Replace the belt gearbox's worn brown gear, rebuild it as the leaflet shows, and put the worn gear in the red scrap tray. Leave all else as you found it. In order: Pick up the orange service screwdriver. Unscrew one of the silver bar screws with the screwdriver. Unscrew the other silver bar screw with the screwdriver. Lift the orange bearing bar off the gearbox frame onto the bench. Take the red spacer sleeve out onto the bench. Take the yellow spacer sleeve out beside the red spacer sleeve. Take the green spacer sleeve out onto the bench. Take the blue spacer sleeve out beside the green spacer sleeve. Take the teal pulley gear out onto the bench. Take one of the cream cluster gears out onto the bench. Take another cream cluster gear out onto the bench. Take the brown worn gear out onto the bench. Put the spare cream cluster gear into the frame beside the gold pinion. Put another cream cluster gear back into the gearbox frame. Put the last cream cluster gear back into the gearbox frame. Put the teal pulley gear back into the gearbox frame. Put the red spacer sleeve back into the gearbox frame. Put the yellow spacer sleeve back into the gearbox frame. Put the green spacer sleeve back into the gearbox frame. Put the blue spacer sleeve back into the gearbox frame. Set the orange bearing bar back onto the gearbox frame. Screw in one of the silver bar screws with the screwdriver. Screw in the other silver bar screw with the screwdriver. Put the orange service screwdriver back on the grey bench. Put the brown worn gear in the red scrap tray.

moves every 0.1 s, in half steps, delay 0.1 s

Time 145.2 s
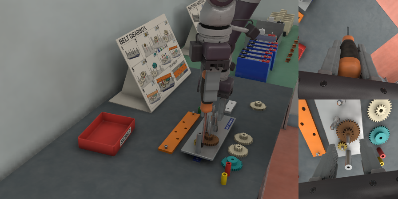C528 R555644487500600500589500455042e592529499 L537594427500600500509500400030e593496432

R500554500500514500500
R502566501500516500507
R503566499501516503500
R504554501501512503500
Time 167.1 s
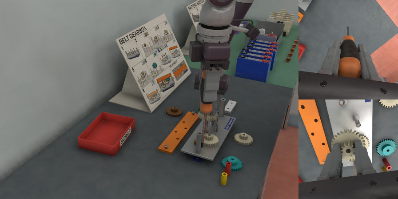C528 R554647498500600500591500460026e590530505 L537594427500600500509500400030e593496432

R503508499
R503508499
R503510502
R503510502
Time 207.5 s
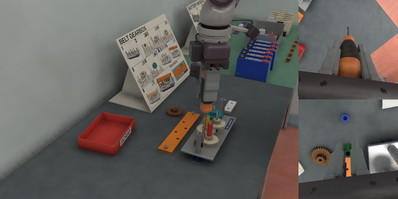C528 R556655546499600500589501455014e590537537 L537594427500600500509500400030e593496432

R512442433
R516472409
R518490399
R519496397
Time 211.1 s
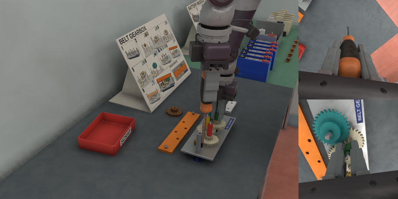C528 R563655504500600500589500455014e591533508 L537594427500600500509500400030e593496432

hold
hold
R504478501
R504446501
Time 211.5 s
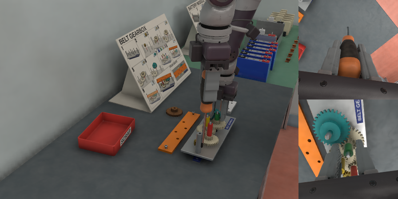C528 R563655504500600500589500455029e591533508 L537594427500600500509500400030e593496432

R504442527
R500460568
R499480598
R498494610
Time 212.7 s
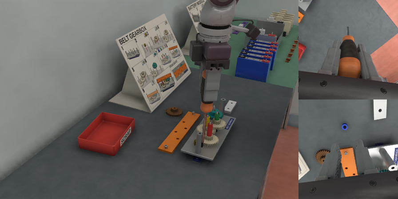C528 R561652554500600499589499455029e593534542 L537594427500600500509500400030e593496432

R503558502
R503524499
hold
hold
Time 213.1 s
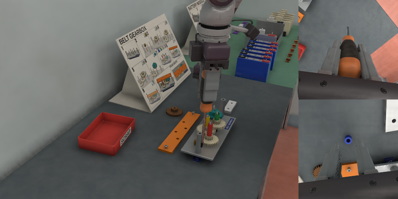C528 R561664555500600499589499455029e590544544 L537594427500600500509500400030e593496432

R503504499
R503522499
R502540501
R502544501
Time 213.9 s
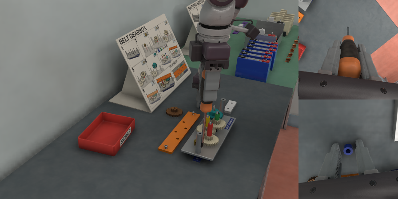C528 R561674556500600500589500455029e588553545 L537594427500600500509500400030e593496432

hold
R503498499500500500471
hold
hold
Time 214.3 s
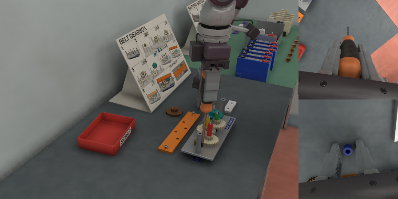C528 R561674555500600500589500455021e588553545 L537594427500600500509500400030e593496432

hold
R502494501
R502468501
R503440499
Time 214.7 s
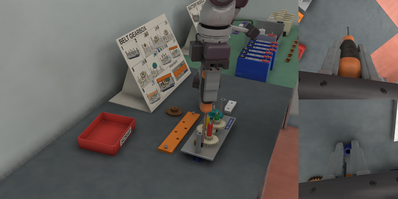C528 R561673556500600500589500455014e588553545 L537594427500600500509500400030e593496432

R501416498
R502404497
R504404483
R503412463
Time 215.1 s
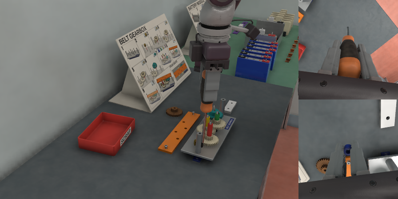C528 R561655555499600501589501455014e592538543 L537594427500600500509500400030e593496432

R502440436
R503468413
R504486401
R505494397
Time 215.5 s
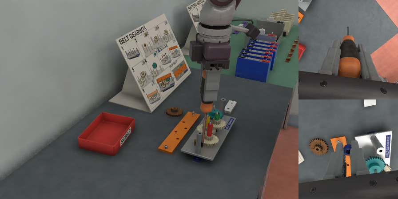C528 R562644540500600501589501455014e596526533 L537594427500600500509500400030e593496432

R503500396
R504502401
R506514424497498501500
R504524452
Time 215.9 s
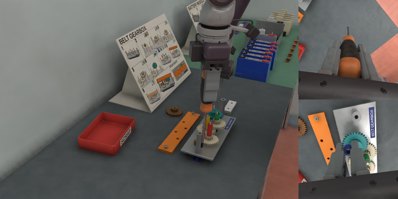C528 R562644518500600501589501455014e595525519 L537594427500600500509500400030e593496432

R501518477
hold
hold
hold
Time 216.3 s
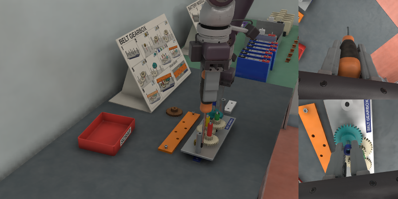C528 R562647514500600500590500455014e594528515 L537594427500600500509500400030e593496432

hold
R503500502
R503504502
R503506502
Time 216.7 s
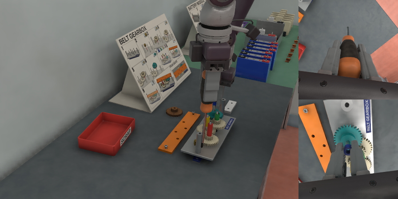C528 R562648514500600500590500455014e594528515 L537594427500600500509500400030e593496432

R504506501
R503508499
R503510499
R504510501
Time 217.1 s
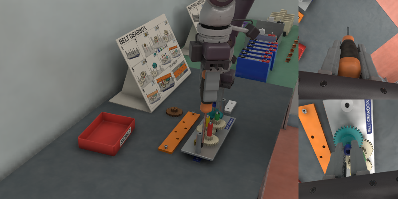C528 R562650514500600500589500455014e593529515 L537594427500600500509500400030e593496432

R504508501
R504508501
R504508501
R504508501
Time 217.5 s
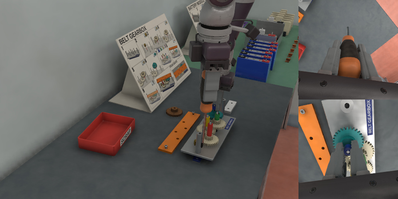C528 R562652514500600500590500455014e592531515 L537594427500600500509500400030e593496432

R504508501
R504508501
R504508501
hold
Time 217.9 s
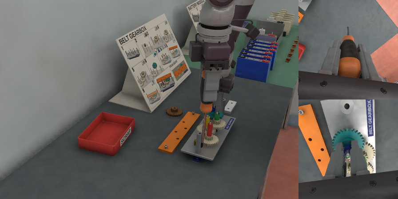C528 R562653514500600500590500455014e591532515 L537594427500600500509500400030e593496432

R502498501
hold
hold
R504498501
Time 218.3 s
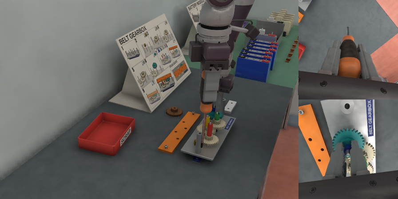C528 R562653514500600500590500455014e591532515 L537594427500600500509500400030e593496432

hold
hold
R504498501500500500540
R504498501500502500540
R504498501500502500540
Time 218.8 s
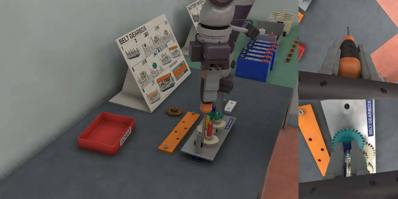C528 R562653514500600500589500455015e591532515 L537594427500600500509500400030e593496432

R502498501499500502525
hold
hold
hold
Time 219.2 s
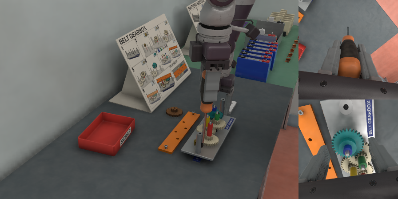C528 R562653514499600500589500455072e591532515 L537594427500600500509500400030e593496432

R503478499
R502452501
R477452506
R444466511
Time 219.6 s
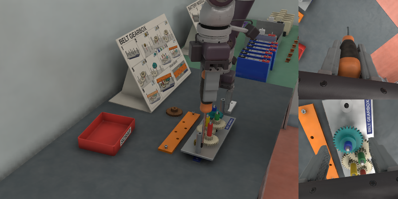C528 R562648514499600500589501455072e594528515 L537594427500600500509500400030e593496432

R423486513
R415504515
R426530513500500500500
R444556511
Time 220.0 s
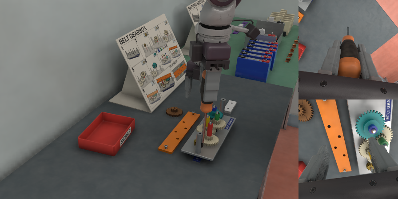C528 R546645516500600500589500455072e589532517 L537594427500600500509500400030e593496432

R469564506
R491560503
R502540501
hold
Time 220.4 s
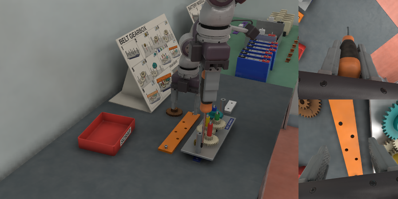C528 R538658518501600500589499455072e583547518 L537594427500600500509500400030e593496432

hold
R502498501
R502500501500500500490
R498514492
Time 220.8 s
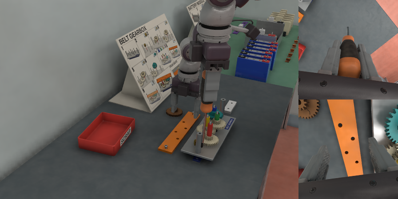C528 R538660518500600500589500455072e582548518 L537594427500600500509500400030e593496432

R491532482
R489544478
R490548479
R496546485
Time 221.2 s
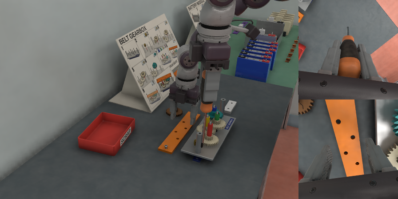C528 R536666515500600500589500455062e581555516 L537594427500600500509500400030e593496432

R500538493
R501522498
hold
hold
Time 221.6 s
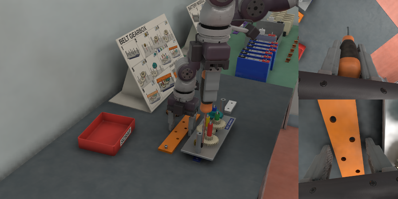C528 R535675512501600500589500455062e580564515 L537594427500600500509500400030e593496432

hold
R502498501500500500460
R502498501500500500460
R502498501499500502460
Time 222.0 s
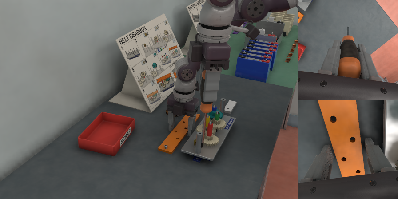C528 R535675512500600500589500455047e580564515 L537594427500600500509500400030e593496432

R504498501499500502490
R504488501500500500490
R502464501500500500490
R500438500
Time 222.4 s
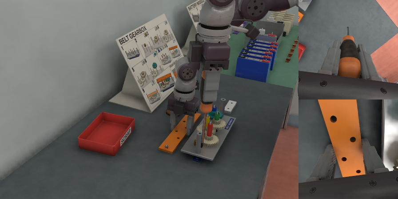C528 R535673512500600500589500455048e580563515 L537594427500600500509500400030e593496432

R503422499
R504416501
R507416500
R513420495
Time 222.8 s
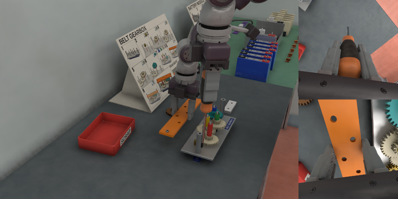C528 R535657512500600500589500455048e582549515 L537594427500600500509500400030e593496432

R531430487
R546444478
R562464469
R571482466
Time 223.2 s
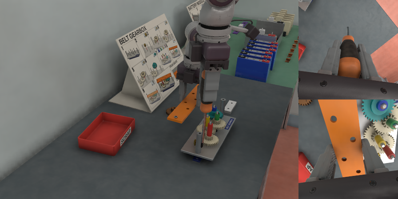C528 R542643509499600500589501455048e588535513 L537594427500600500509500400030e593496432

R575494464
R567504468
R546518478
R527522489
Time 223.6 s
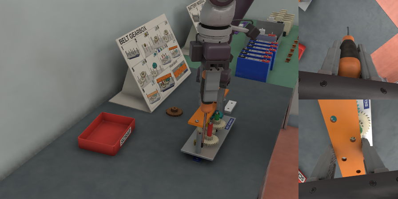C528 R557644501500600500589500455048e594527508 L537594427500600500509500400030e593496432

R512512496
hold
hold
hold
